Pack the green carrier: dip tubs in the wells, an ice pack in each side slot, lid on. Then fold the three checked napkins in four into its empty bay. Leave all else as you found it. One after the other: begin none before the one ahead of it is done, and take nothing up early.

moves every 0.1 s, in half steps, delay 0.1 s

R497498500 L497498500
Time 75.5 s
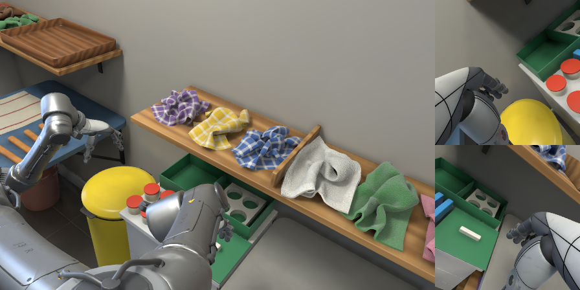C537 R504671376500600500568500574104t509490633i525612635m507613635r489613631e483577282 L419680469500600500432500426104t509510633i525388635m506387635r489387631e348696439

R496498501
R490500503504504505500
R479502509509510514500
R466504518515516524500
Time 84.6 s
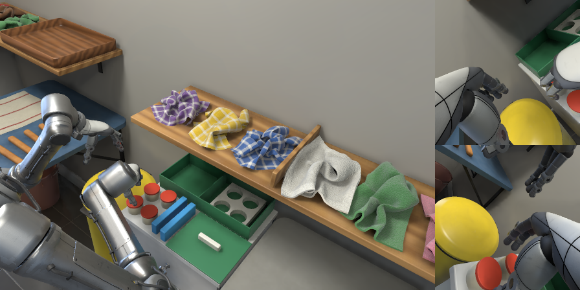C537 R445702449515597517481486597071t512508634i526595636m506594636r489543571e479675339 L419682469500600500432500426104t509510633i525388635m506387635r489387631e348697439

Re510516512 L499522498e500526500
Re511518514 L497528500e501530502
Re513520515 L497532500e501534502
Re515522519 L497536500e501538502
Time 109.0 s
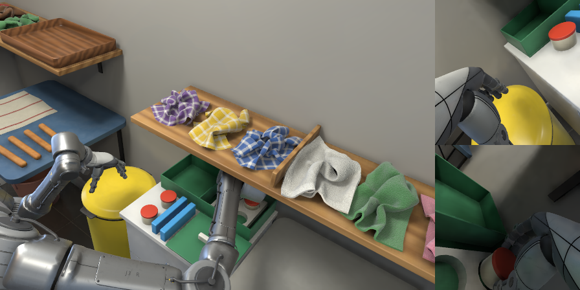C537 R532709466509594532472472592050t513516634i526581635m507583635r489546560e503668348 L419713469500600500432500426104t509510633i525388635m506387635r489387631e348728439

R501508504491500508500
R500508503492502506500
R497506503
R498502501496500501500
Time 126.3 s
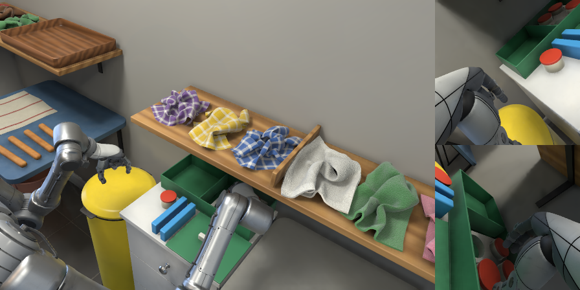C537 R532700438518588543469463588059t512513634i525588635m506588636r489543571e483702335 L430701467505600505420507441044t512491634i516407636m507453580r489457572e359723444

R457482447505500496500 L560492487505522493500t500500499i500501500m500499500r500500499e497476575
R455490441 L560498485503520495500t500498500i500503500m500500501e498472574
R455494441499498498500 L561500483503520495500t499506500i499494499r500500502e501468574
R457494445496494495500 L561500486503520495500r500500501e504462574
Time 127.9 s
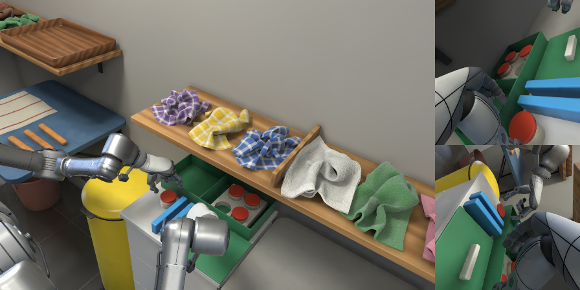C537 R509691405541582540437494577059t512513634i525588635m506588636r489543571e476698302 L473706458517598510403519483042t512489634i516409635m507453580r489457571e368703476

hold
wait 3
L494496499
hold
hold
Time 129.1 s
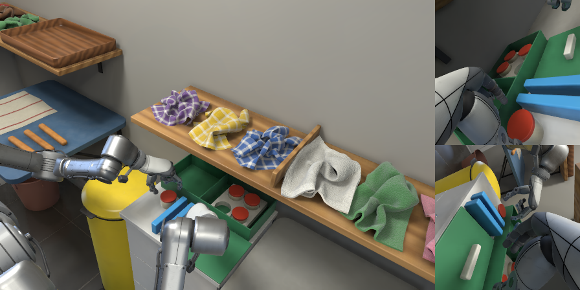C537 R509691405541582540437494577059t512513634i525588635m506588636r489543571e476698302 L472707457517598510403519483042t512489634i516409635m507453580r489457571e366704475

L496524498
L496524498
L497522500
L497518500
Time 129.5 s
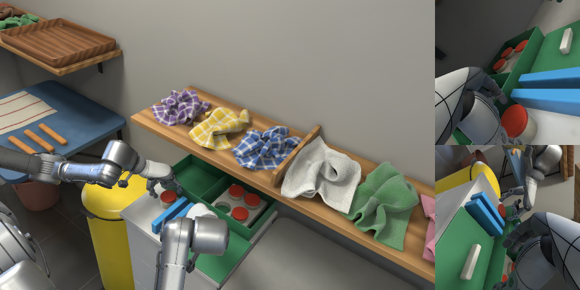C537 R509691405541582540437494577059t512513634i525588635m506588636r489543571e476698302 L472712457517598510403519483042t512489634i516409635m507453580r489457571e364706474

L499512498
L497508500
hold
hold
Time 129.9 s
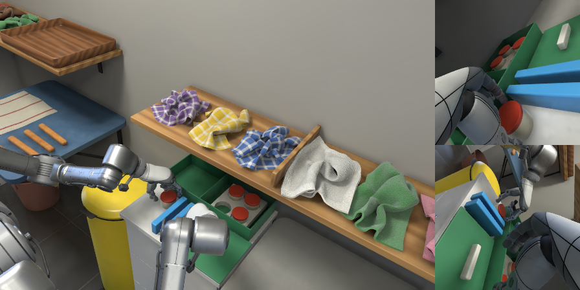C537 R509691405541582540437494577059t512513634i525588635m506588636r489543571e476698302 L472715457517598510403519483042t512489634i516409635m507453580r489457571e363707473

hold
Lt500498500i500504500
Lt500496500i500506500
hold
Li500505500
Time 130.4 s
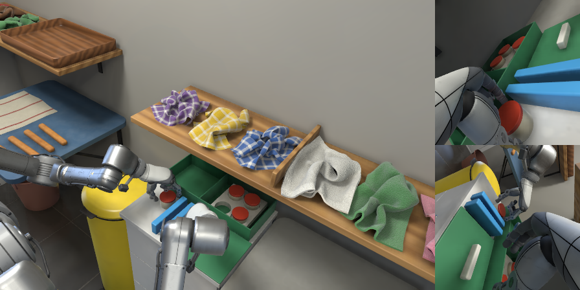C537 R509691405541582540437494577059t512513634i525588635m506588636r489543571e476698302 L472715457517598510403519483037t513486634i516413635m507453580r489457571e363707474

Lt500498500i500505500
Li500500501
Lt500498500i501503500m500500499
Lt500493499i501509499m500500497r500500497
Lt500489499i501513498m500500496
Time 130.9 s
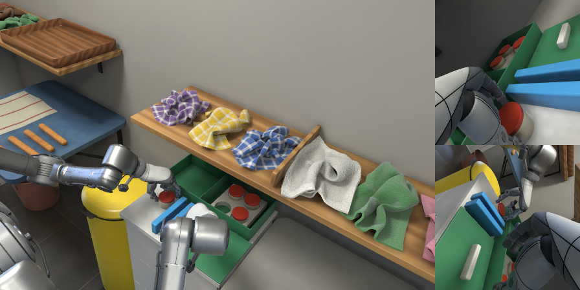C537 R509691405541582540437494577059t512513634i525588635m506588636r489543571e476698302 L472715457517598510403519483034t513485634i516416635m507453579r489457571e363707474

Lt500489499r500500497
Lt500487498i501513498m500500497r500500497
Lt501486498m500500497r500500497
Lt501487498m500500497r500500497
Lt501487498i502513498m500500497r500499497
Lt500487499m500500497r500499497
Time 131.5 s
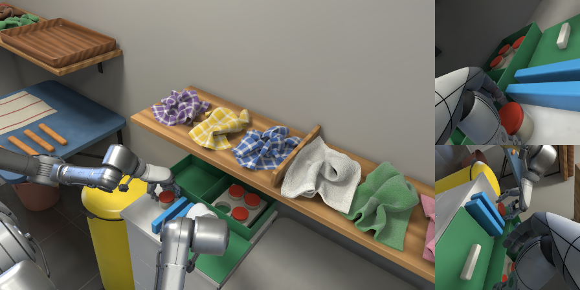C537 R509691405541582540437494577059t512513634i525588635m506588636r489543571e476698302 L472715457517598510403519483032t513484634i516418635m507453573r489457565e363707474

L497494500t500487499m500500497r500499497
L497484500t501487499i501513498m500500497
L496468498t501487498m500499497r500499498
L493448498t501487498r500498499
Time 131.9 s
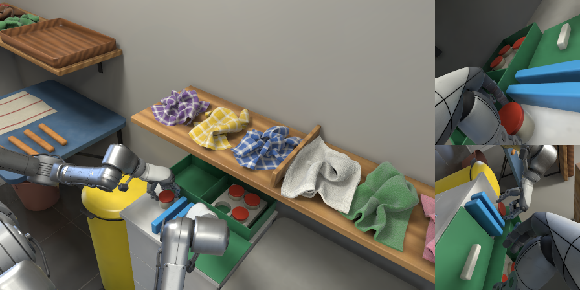C537 R509691405541582540437494577059t512513634i525588635m506588636r489543571e476698302 L472713457517598510403519483032t513484634i517418635m507453569r489455561e364706474

L496436495t501487498m500499499
L502432493t501487498
L514444486503502497500t501487498e536462519
L531462475509504492500t501487498e537452526
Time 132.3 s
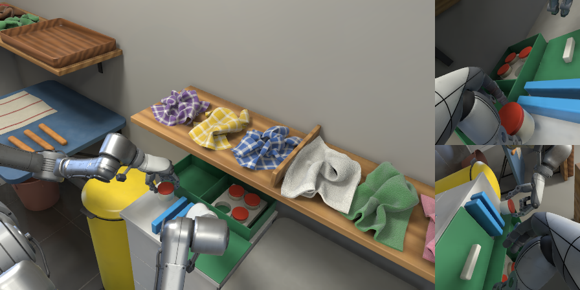C537 R509691405541582540437494577059t512513634i525588635m506588636r489543571e476698302 L472700456518598510403519483033t513484634i517418635m507452568r489454561e371700477

L543478467514506491500t501487499e537452524
L549488462514508491500e540452517
L551492461512508493500e540464501
L549494462511508491500
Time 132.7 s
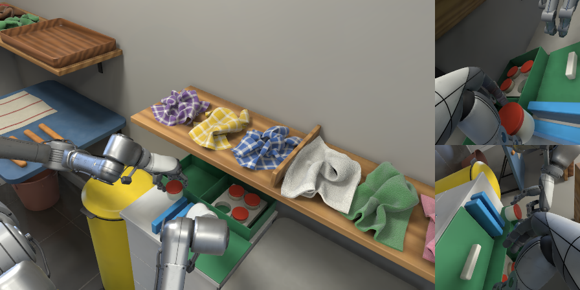C537 R509691405541582540437494577059t512513634i525588635m506588636r489543571e477698302 L482696449523595519404526490033t513484634i517418635m507452568r489453561e379691480

L551494464512508490500
L552494465512508490500
L555494476511508491500
L558496492509504492500
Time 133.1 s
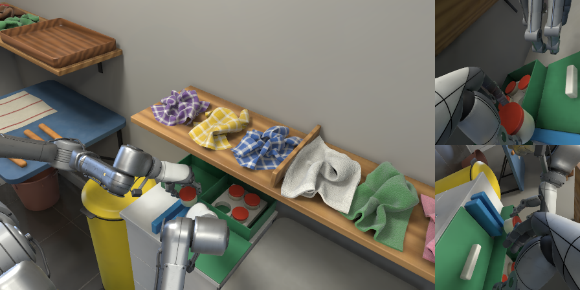C537 R509691405541582540437494577059t512513634i525588635m506588636r489543571e477698302 L496695442531591526405532498033t513484634i517418635m507452568r489453561e387688474

L558498507506502495500
L558498517505502496500
L557496526503500495500e526474491
L556496527503500495500
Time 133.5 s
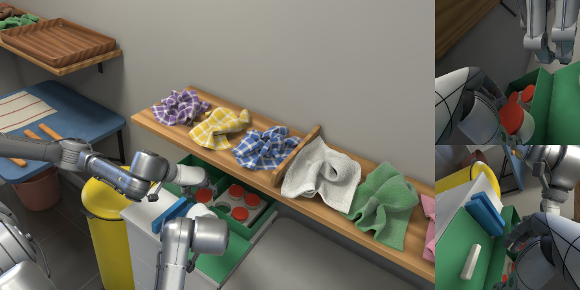C537 R509691405541582540437494577059t512513634i525588635m506588636r489543571e477698302 L509695445533590530406535501033t513484634i517418635m507452568r489453561e394683471

L553504527
L549516525497500500500
L536528519491500505500
L516538510486500509500
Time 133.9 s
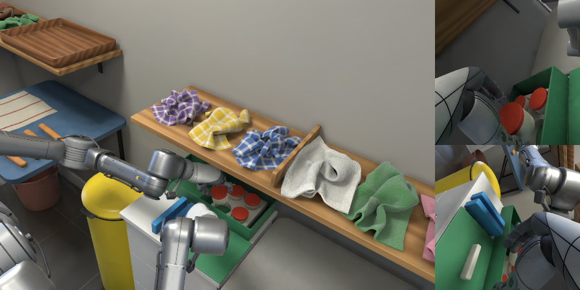C537 R509691405541582540437494577059t512513634i525588635m506588636r489543571e477698302 L519699449532590528406533500033t513484634i517418635m507452568r489453561e399679468

L501536504486500509500
L498524501489500506500
L497512500494500502500
L497504500
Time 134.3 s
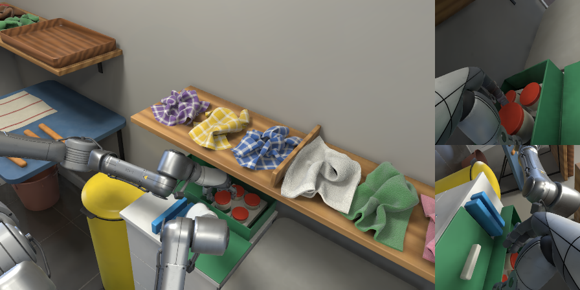C537 R509691405541582540437494577059t512513634i525588635m506588636r489543571e477698302 L520705450528594521404529498033t513484634i517418635m507452568r489453561e399680466

L496500501
hold
hold
L497500500498500501500
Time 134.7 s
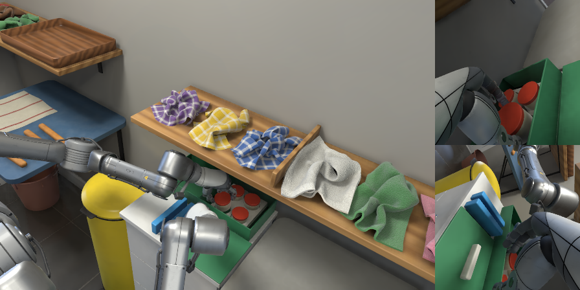C537 R509691405541582540437494577059t512513634i525588635m506588636r489543571e477698302 L520706450528594521404529498033t513484634i517418635m507452568r489453561e399680466

L498502501497500503500
L500506503494500505500
L501510504491500505500
L502512506489500506500
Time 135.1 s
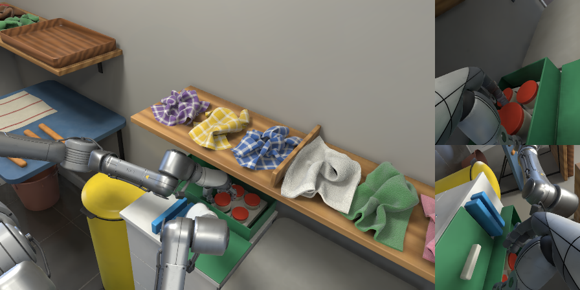C537 R509691405541582540437494577059t512513634i525588635m506588636r489543571e477698302 L520707450525595518403526497033t513484634i517418635m507452568r489453561e399680466

L501512507488500507500
L499510506491500508500
L500508503492500506500
L498506501
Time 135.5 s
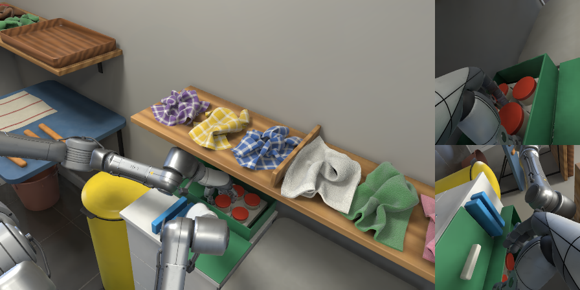C537 R509691405541582540437494577059t512513634i525588635m506588636r489543571e477698302 L521711451520597511402521495033t513484634i517418635m507452568r489453561e401678465

L498502501496500501500
L497500500
L497498500500500500500
hold
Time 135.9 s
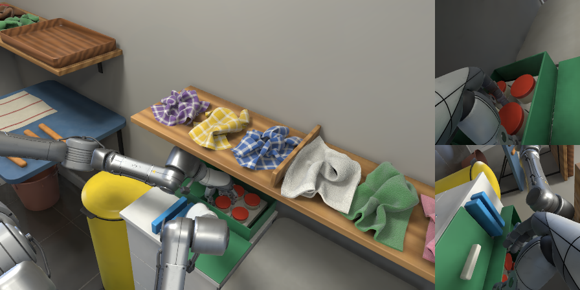C537 R509691405541582540437494577059t512513634i525588635m506588636r489543571e477698302 L521712451519598508402519494033t513484634i517418635m507452568r489453561e401678465

hold
Lt502490499i500509499
Lt501497500i500503500
Lt500501500i501500500
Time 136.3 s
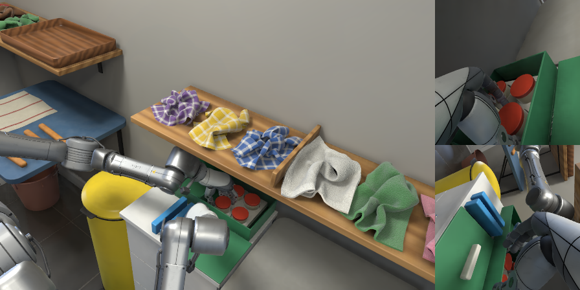C537 R509691405541582540437494577059t512513634i525588635m506588636r489543571e477698302 L521712451519598508402519495033t513485634i516418635m507452568r489453561e401678465

Li501500500
Li500499500
Lt500501500
Lt500502500i500497500
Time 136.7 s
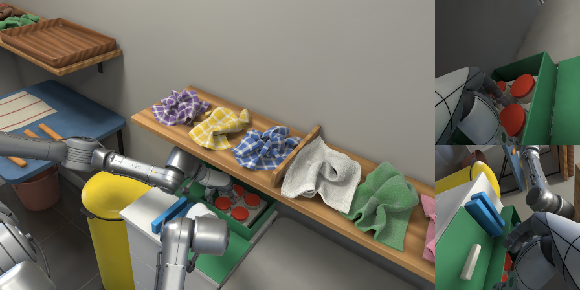C537 R509691405541582540437494577059t512513634i525588635m506588636r489543571e477698302 L521712451519598508402519495036t512487634i517416635m507452568r489453561e401678465

Lt499504500i500497500
hold
Lt500501500i500498500m500501504r500501503
Lt500498500i499498500m500501507r500502506
Lm500502508r500503507
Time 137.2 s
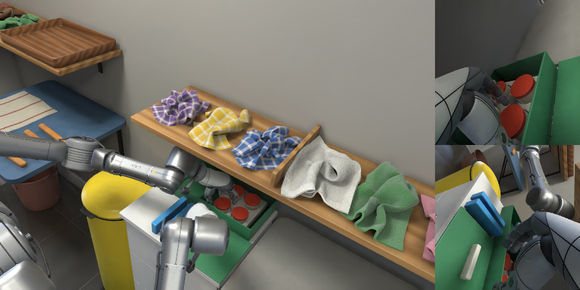C537 R509691405541582540437494577059t512513634i525588635m506588636r489543571e477698302 L521712451519598508402519495041t512490634i517413635m507453570r489454562e401678465

Lm500500507r500501506
Li500499500m500500505r500501504
Lr500500503
L497496500
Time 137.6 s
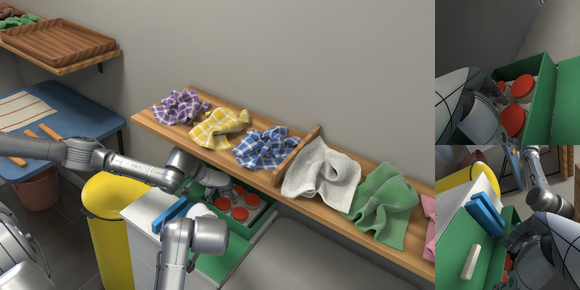C537 R509691405541582540437494577059t512513634i525588635m506588636r489543571e477698302 L521712451519598508402519495039t512488634i516411635m507453579r489457570e401678465

L494488499503500497500e499494506
L492478496508500494500m500500501
L491468495514500489500
L491462495521500485500
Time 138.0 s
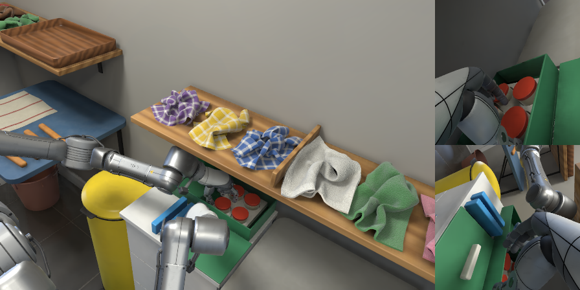C537 R509691405541582540437494577059t512513634i525588635m506588636r489543571e477698302 L520707451524596516403525496039t512488634i516411635m507453580r489456571e399678467

L490458490524500483500
L485456484524502483500
L473464476524504491500
L464474472523506497500
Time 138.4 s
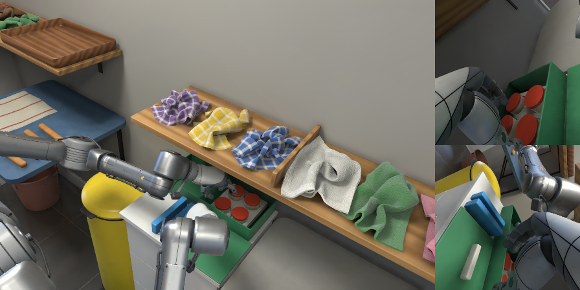C537 R509691405541582540437494577059t512513634i525588635m506588636r489543571e477698302 L517699448533589530406534502039t512488634i516411635m507453580r489456571e397680468

L474488480516506500500
hold
hold
hold
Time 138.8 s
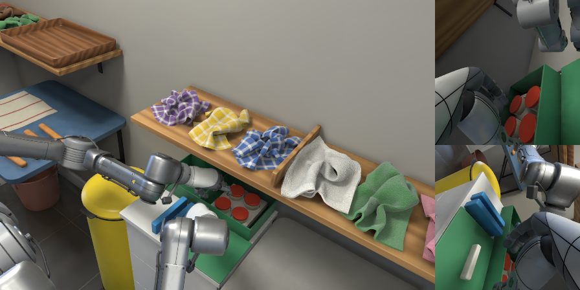C537 R509691405541582540437494577059t512513634i525588635m506588636r489543571e477698302 L514698446534587535406534507039t512488634i516411635m507453580r489456571e396681469

L475494482508506504500t500501500i500502500e498492510
L452494467519512508500t500497500i500505500
L441494463524516511500t501494500i500508500
L439498467524516511500t501491500i500510500
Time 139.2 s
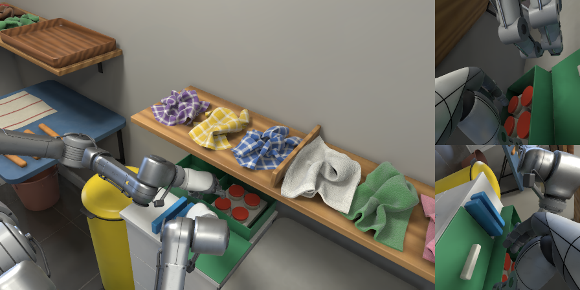C537 R509691405541582540437494577059t512513634i525588635m506588636r489543571e476698302 L507697441533584542406529517034t513485634i516416635m507453580r489456571e395680472

L444502479523518507500t501492500i500511500
L447506492523520502500t501492500i500505500
L448506499521522501500t501492500i500505500
L446508500521522501500t499501500
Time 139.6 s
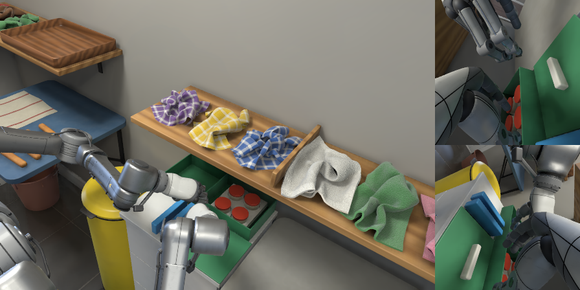C537 R509691405541582540437494577059t512513634i525588635m506588636r489543571e476698302 L496698438539577551409522535020t514475634i516425636m507453580r489456571e389680479

L444508502521522501500t500497499i501510499m500500498r500500499e466490543
L446508503521522501500t500498500i500502500m500499500r500500501
L446508503521522501500t501495500r500500501
L446508503520522499500t500498500i500500499m500500501r500500501
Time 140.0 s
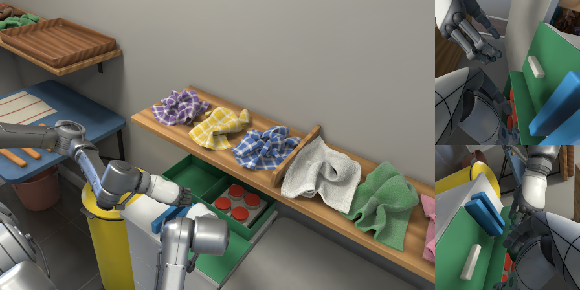C537 R509691405541582540437494577059t512513634i525588635m506588636r489543571e477698302 L485699439548568556416516552015t515472634i517429636m507453580r489456572e381679488

L450508502520522499500t500498500i499499500
L456510503520520499500
L467522504516514500500
L477534503
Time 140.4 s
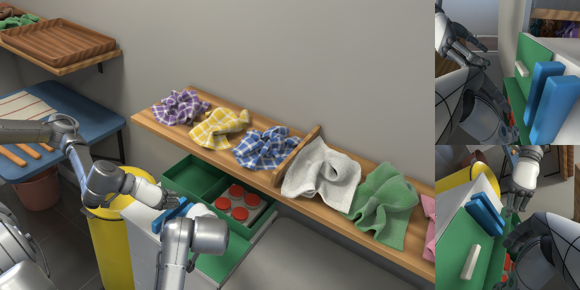C537 R509691405541582540437494577059t512513634i525588635m506588636r489543571e477698302 L477702440556560557425508565013t515471634i516429635m507453580r489456572e374678494

L488532502503502500500
L494522499
L497510500
hold
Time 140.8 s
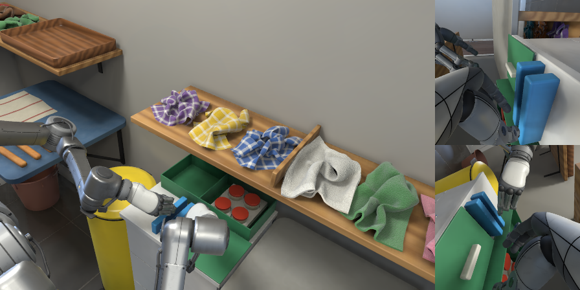C537 R509691405541582540437494577059t512513634i525588635m506588636r489543571e477698302 L475707440556559557425507566013t515471634i516428635m507453580r489456572e371681493

hold
L497500500
L497504500
L499510498
L499512498e499502498
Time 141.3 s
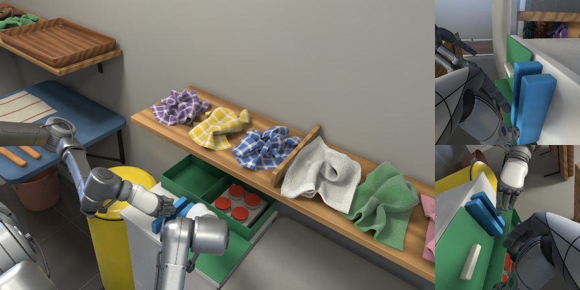C537 R509691405541582540437494577059t512513634i525588635m506588636r489543571e477698302 L475709440556559557425507566013t515471634i516428635m507453580r489456572e371682493

L497516500
L498516501
L498516501
L497512500
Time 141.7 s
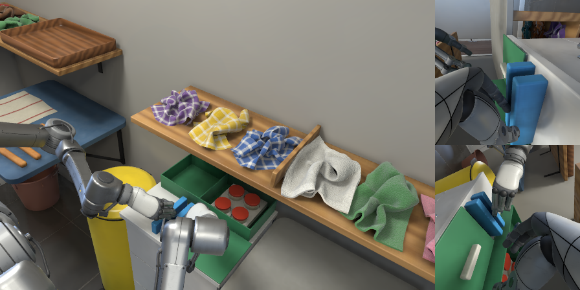C537 R509691405541582540437494577059t512513634i525588635m506588636r489543571e476698302 L476712440556559557425507566013t515471634i516428635m507453580r489456572e370683492

L497508500
L499506498
hold
hold
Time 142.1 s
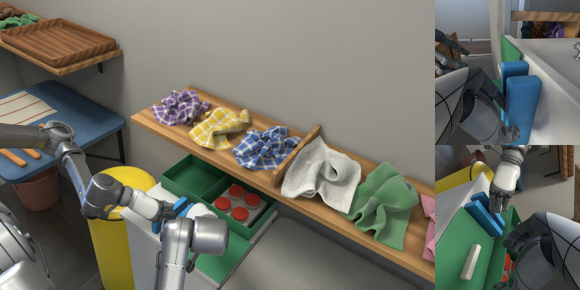C537 R509691405541582540437494577059t512513634i525588635m506588636r489543571e476698302 L476714440556559557425507566013t515471634i516429635m507453580r489456572e370685492

hold
Lt500499500i500502500
Lt501495500i501505500
Li501506500
Lt501496500i501506500
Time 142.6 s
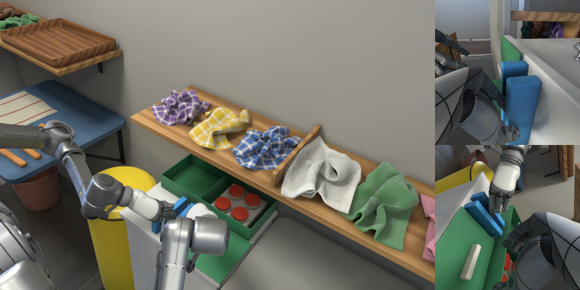C537 R509691405541582540437494577059t512513634i525588635m506588636r489543571e476698302 L476714440556559557425507566009t516468634i517431636m507453580r489456572e370684492

Lt500496499i500505499r500500499
Lt501486496i502514495m500500497r500500497
Lt503476492i504522491
Lt502474490i504524490m500500496r500500497
